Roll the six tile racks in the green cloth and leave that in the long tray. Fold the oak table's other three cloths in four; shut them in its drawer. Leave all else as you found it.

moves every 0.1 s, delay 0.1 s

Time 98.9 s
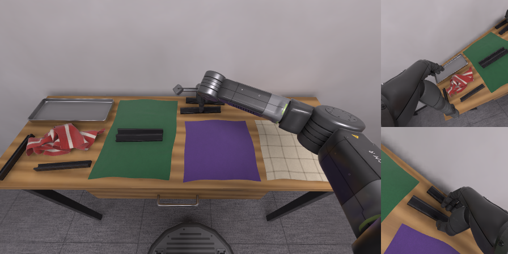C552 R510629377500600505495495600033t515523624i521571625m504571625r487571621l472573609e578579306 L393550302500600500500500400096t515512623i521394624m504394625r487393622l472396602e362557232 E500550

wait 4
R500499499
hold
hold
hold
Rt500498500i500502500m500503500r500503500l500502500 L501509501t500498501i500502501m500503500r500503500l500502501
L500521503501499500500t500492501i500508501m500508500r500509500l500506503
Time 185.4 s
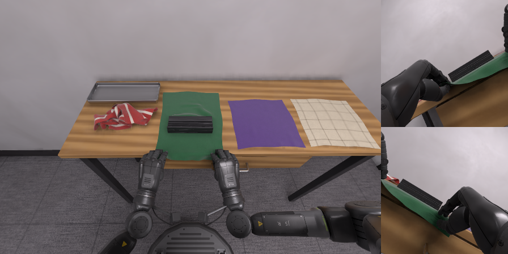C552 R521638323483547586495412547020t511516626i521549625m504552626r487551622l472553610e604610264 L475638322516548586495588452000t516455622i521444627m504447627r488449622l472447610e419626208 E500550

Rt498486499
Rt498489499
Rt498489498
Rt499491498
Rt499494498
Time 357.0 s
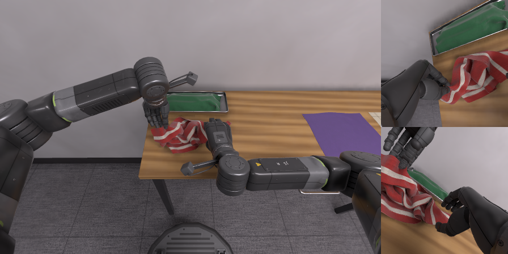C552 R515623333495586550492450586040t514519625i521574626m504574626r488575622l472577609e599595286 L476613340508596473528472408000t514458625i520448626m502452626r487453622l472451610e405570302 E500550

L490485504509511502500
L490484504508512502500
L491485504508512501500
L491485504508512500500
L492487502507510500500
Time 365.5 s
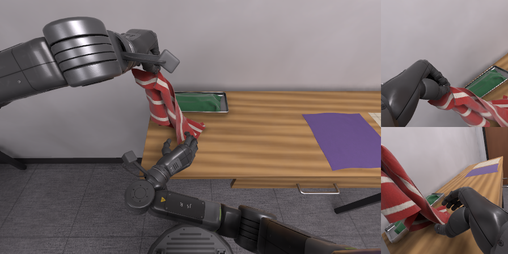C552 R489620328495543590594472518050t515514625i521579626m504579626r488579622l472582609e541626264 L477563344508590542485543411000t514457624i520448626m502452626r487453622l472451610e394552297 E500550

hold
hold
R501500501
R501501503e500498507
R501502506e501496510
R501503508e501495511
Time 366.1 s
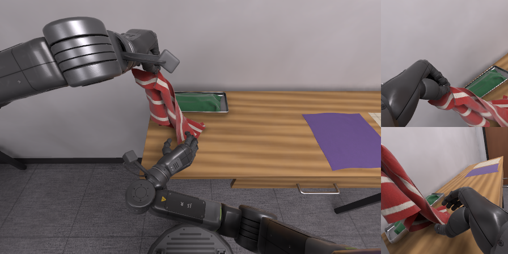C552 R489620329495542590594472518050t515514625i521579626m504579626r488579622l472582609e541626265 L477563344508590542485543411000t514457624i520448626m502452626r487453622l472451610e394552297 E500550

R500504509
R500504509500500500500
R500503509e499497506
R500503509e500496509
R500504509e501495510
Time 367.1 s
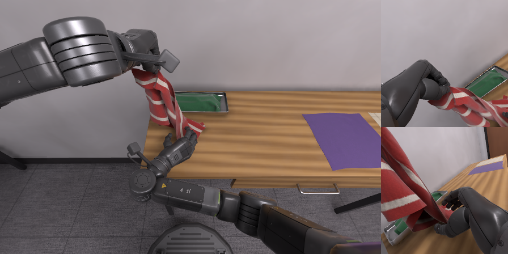C552 R489624337495542590594472518050t515514625i521579626m504579626r488579622l472582609e542622272 L477563344508591542485543411000t514457624i520448626m502452626r487453622l472451610e394552296 E500550

R501499500
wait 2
Rt500507500i500494500m500494500r500495500l501495500
hold
Rt500507500i500494500m500494500r500495500l500495500
Rt500505500i500494500m500494500r500495500l500496500
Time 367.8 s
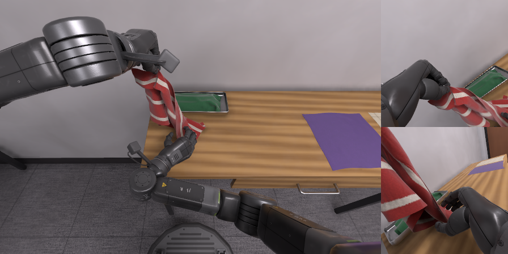C552 R489624337495542590594472518037t515521625i521573626m504573626r488575622l473577609e542622272 L477563344508590542485543411000t514457624i520448626m502452626r487453622l472451610e394552296 E500550

Rt500505500i500494500m500494500r500495500l500496500
Rt499505500i500493500m500494500r500495500l500495500
Rt499505500i500493500m500494500r500495500l500495500
Rt500506500i500493500m500494500r500495500l500495500
Rt500506499i500493499m500494499r500495500l500495500
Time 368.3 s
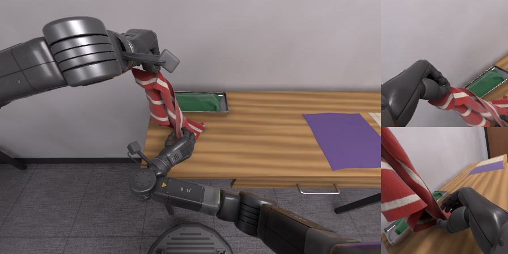C552 R489624337495542590594472518021t515528625i521563626m504565626r488567622l472570609e542622272 L477563344508590542485543411000t514457624i520448626m502452626r487453622l472451610e394552296 E500550

Rt500506499i500493499m500494499r500495500l500495500
Rt500505500i500494500m500494500r500495500l500495500
Ri500496500m500495500r500495500l500495500
Rt500504500i500495500m500495500r500495500l500495500
Rt500505500i500495500m500495500r500495500l500495500
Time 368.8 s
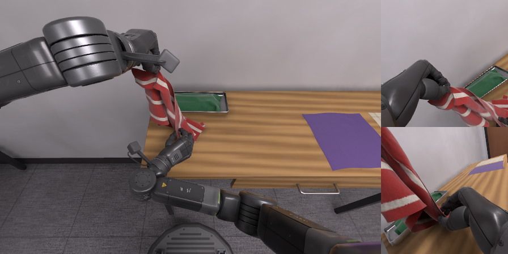C552 R489624337495542590594472518004t515536625i521554625m504555625r488559622l472561609e542622272 L477563344508590542485543411000t514457624i520448626m502452626r487453622l472451610e394552296 E500550

Rt500505500i500495500m500495500r500495500l500494500
Rt500505500i500494499m500495500r500495500l500494500
Rt500507499m500494499r500495500l500494500
Rt500507499i500496499m500497499r500494500l500494500
Rt501516495i499492497m501496498r500494500l501495500
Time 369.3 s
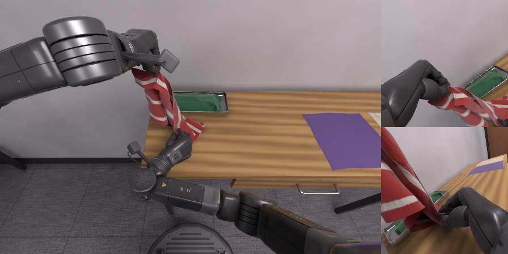C552 R489624337495542590594472518000t514537626i522551626m504550626r488551622l472552610e542622272 L477563344508590542485543411000t514457624i520448626m502452626r487453622l472451610e394552296 E500550

Rt503526489i498486494m501494496
Rt504533485i497481492m501491495
hold
hold
hold
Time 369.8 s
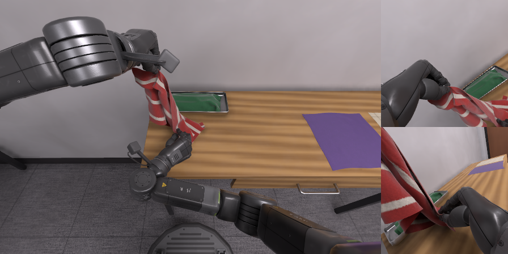C552 R489624337495542590594472518000t513541625i523548625m504550626r488547622l473549609e542622272 L477563344508590542485543411000t514457624i520448626m502452626r487453622l472451610e394552296 E500550

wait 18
R506497499499498498500
R513494498498496495500
R522490499496492492500e530504500
R528486499495490491500e536506496
R530484499494489490500e539506492
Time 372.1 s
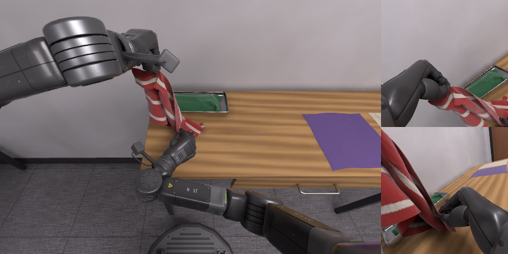C552 R494621337492546588590466526000t513541625i523548625m504550626r488547622l473549609e552623272 L477563344508590542485543411000t514457624i520448626m502452626r487453622l472451610e394552296 E500550

R529483499494489489500e537504491
R528481500495489488500
R528481500495489488500
R527480500495488489500e536495500
R526480500494489489500e532496496
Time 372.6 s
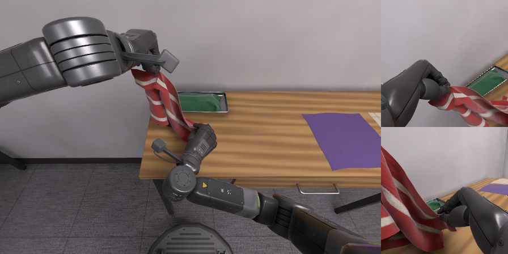C552 R507614337486557581576454546000t513542625i523548625m504550626r488547622l473549609e570623270 L477563344508590542485543411000t514457624i520448626m502452626r487453622l472451610e393552296 E500550

R525479500494489489500e531494498
R524478501494489489500e532488504
R524476503495489489500e534483509
R523475504495489489500
R523474505494488489500
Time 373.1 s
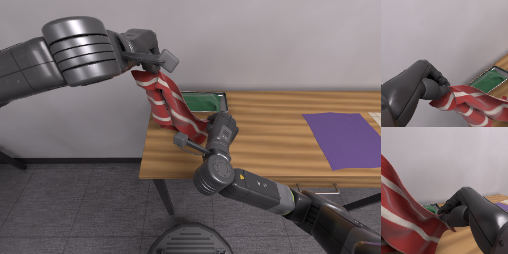C552 R518604338483567572557447563000t513542624i523548625m504550626r488547622l473549609e585617272 L477563344508590542485543411000t514457624i520448626m502452626r487453622l472451610e393552296 E500550

R521474505494488489500
R520473505494489489500
R518472505494489489500
R516471505494489489500e523469516
R514470505494489489500
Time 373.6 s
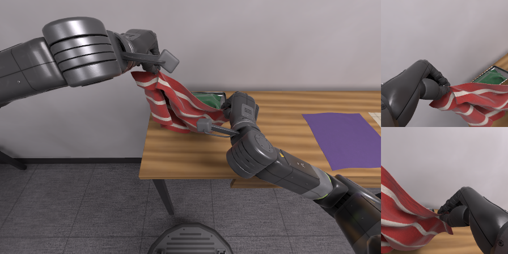C552 R528592340483577561533446577000t513542624i523548625m504550626r488547622l473549609e597605278 L477563344508590542485543411000t514457624i520448626m502452626r487453622l472451610e393552296 E500550

R512469504494489489500
R511468504494489489500e518464517
R510467504494489489500e517461517
R510466504494489489500
R508465504494489490500
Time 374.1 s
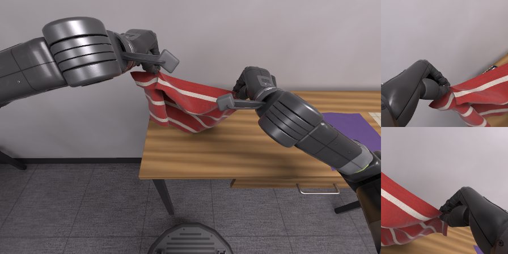C552 R533579342488585552511449586000t513542624i523548625m504550626r488547622l473549609e604591285 L477563344507591542485543411000t514457624i520448626m502452626r487453622l472451610e393552296 E500550

R506465503495489490500
R504470503496491491500
R503477502497493493500
R501487500498496497500
R501494499499498499500
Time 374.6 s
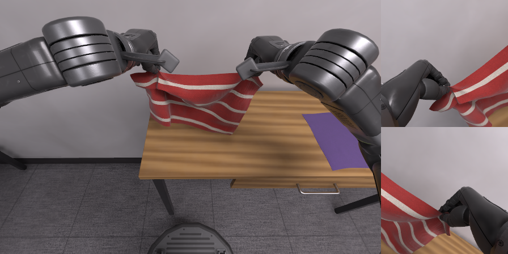C552 R536564344494590543488457589000t513542624i523548625m504551626r488547622l473549609e606577291 L477563344507591542485543411000t514457624i520448626m502452626r487453622l472451610e393552296 E500550

hold
hold
hold
hold
hold
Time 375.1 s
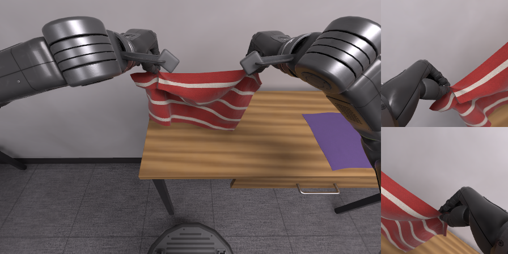C552 R537563343494590542487457590000t513542624i523548625m504551626r488547622l473549609e606577291 L477563344507591542485542411000t514457624i520448626m502452626r487453622l472451610e393552296 E500550

R499499499
R498499498
hold
hold
R500499499
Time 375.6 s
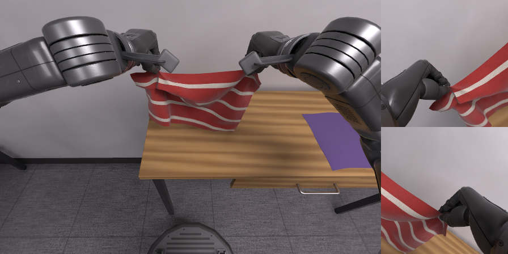C552 R536563343494590542488457590000t513542624i523548625m504551626r488547622l473549609e606577292 L477563344507591542485542411000t514457624i520448626m502452626r487453622l472451610e393552296 E500550

hold
hold
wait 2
R501496499 L500496499
R501492499 L499492499
R502486499 L499487499
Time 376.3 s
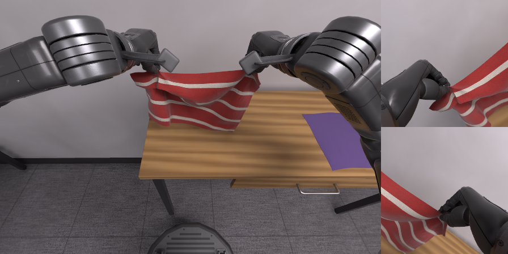C552 R536563343494590542487457590000t513542624i523548625m504551626r488547622l473549609e606577292 L477562344507591542485542411000t514457624i520448626m502452626r487453622l472451610e393552296 E500550

R503483498 L498484498
R503482498 L498482498
R503482499 L498483499
R503485499 L498486499
R502488499 L499489499
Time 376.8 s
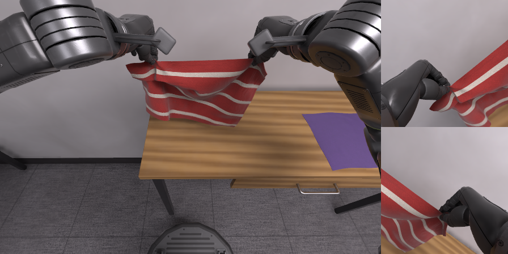C552 R538555343494590542488457590000t513542624i523548625m504551626r488547622l473549609e605571294 L476555344508591542485543411000t514457624i520448626m502452626r487453622l472451610e394548296 E500550

R501493498 L499493498
hold
hold
L500499499
hold
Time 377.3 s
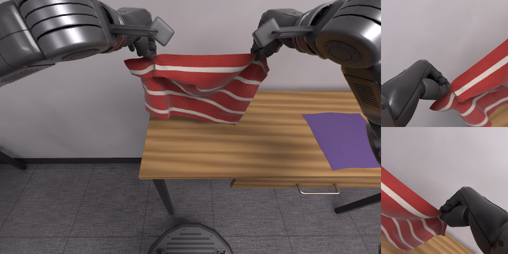C552 R538553343494590542487457590000t513542624i523548625m504551626r488547622l473549609e605570294 L476553343507591542485542411000t514457624i520448626m502452626r487453622l472451610e394547296 E500550

hold
R501499499
R502499499 L499499499
R503499499
R504499499 L498499499
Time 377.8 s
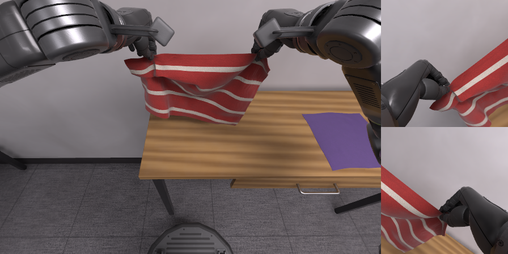C552 R539553343494590542487457590000t513542624i523548625m504551626r488547622l473549609e605571294 L476553344507591542485542411000t514457624i520448626m502452626r487453622l472451610e394547296 E500550

R504499499
R504499499 L498499498
R504499498 L498499498
R504499498
R499499499 L500499499
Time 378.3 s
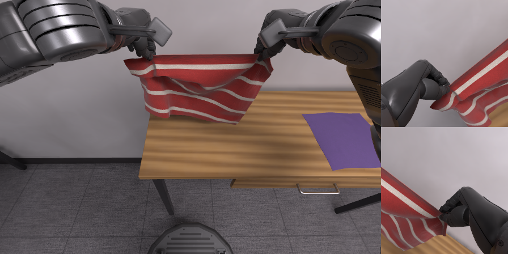C552 R541553343494590542487457590000t513543624i523548625m504551626r488547622l473549609e607571293 L475553343508591542485543411000t514457624i520448626m502452626r487453622l472451610e393547296 E500550

hold
hold
hold
hold
hold
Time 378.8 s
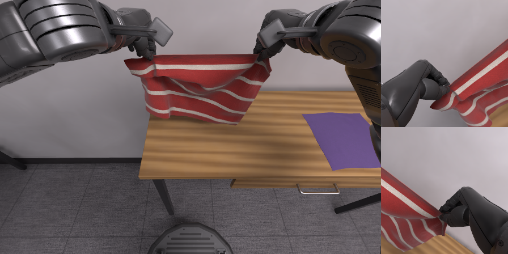C552 R540554344494590542487457590000t513543624i523548625m504551626r488547622l473549609e606571293 L475553344508591542485542411000t514457624i520448626m502452626r487453622l472451610e393547296 E500550

hold
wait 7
R497498498 L501499499
R495498498
L501499499
hold
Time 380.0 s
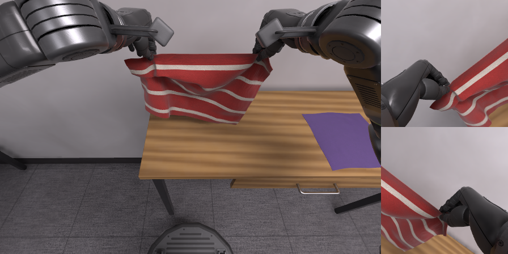C552 R539553343494590542488457590000t513543624i523548625m504551626r488547622l473549609e605571294 L476553344507591542485542411000t514457624i520448626m502452626r487453622l472451610e394547296 E500550

hold
hold
hold
L500498498
L500498497
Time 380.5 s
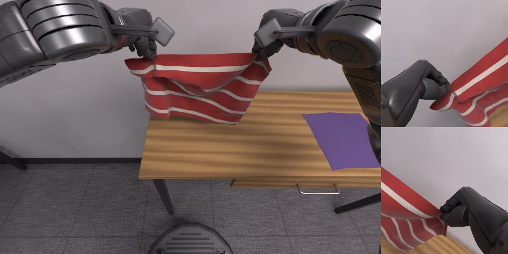C552 R539553343494590542487457590000t513543624i523548625m504551626r488547622l473549609e605571294 L476553344507591542485542411000t514457624i520448626m502452626r487453622l472451610e394547297 E500550

hold
L500499498
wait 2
Li500516493
Li501495501
Li500495501
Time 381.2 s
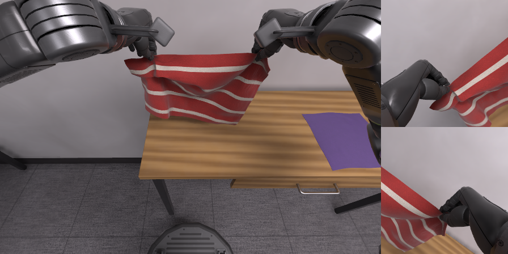C552 R539553343494590542487457590000t513543624i523548625m504551626r488547622l473549609e605571294 L476553343507591542485543411000t514457624i520448626m502452626r487453622l472451610e394547297 E500550

Lt504475487i499495501
Li499495500
Li500495500
Li500495500
Li500495500
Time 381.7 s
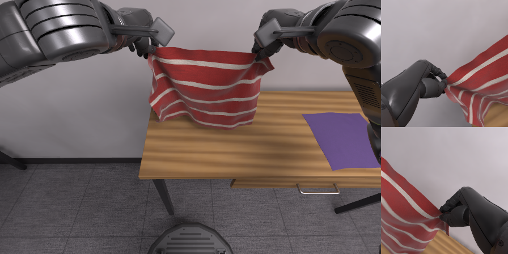C552 R539553343494590542487457590000t513543624i523548625m504551626r488547622l473549609e605571294 L476553343507591542485542411000t518438616i521427629m504457623r487453622l472451610e394547297 E500550

Li500495500
Li500495499
Li500495499
Li500495499
Li500495499
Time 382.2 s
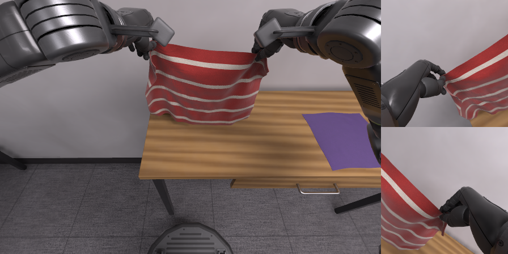C552 R539553343494590542487457590000t513543624i523548625m504551626r488547622l473549609e605571294 L476553343507591542485542411000t519431612i521417628m505461621r487453622l472451610e394547297 E500550

Li500495499
Li500495498
Li500496499
Li500499499
Li500502499
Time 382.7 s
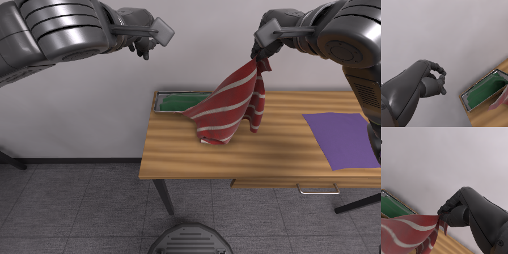C552 R539553343494590542487457590000t513543624i523548625m504551626r488547622l473549609e605571294 L476553343507591542485543411000t519429610i521410626m505461621r487453622l472451610e394547297 E500550

hold
Li500502499
Li500501500
hold
hold
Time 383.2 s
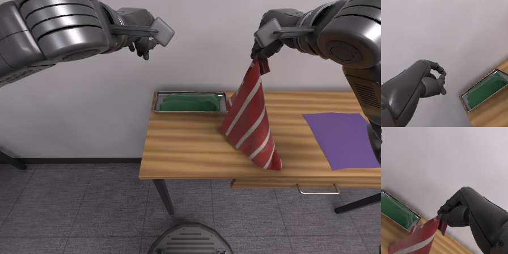C552 R539553343494590542487457590000t513543624i523548625m504551626r488547622l473549609e605571294 L476553343507591542485543411000t519429610i521413625m505461621r487453622l472451610e394547297 E500550

hold
hold
hold
hold
hold
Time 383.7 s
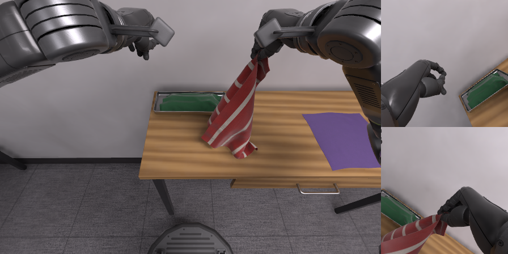C552 R539553343494590542487457590000t513543624i523548625m504551626r488547622l473549609e605571294 L476553343507591542485543411000t519429610i521413625m505461621r487453622l472451610e394547297 E500550

hold
hold
hold
hold
hold
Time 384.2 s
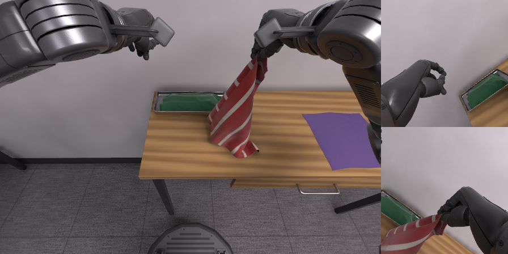C552 R539553343494590542487457590000t513543624i523548625m504551626r488547622l473549609e605571294 L476553343507591542485543411000t519429610i521413625m505461621r487453622l472451610e394547297 E500550

hold
hold
hold
hold
hold
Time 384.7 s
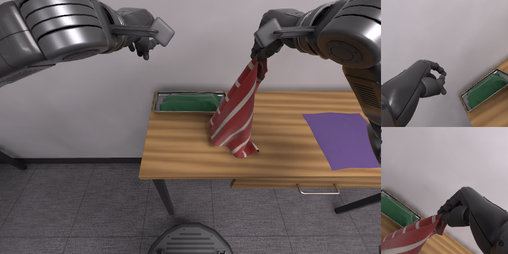C552 R539553343494590542487457590000t513543624i523548625m504551626r488547622l473549609e605571294 L476553343507591542485543411000t519429610i521413625m505461621r487453622l472451610e394547297 E500550

hold
hold
hold
hold
hold
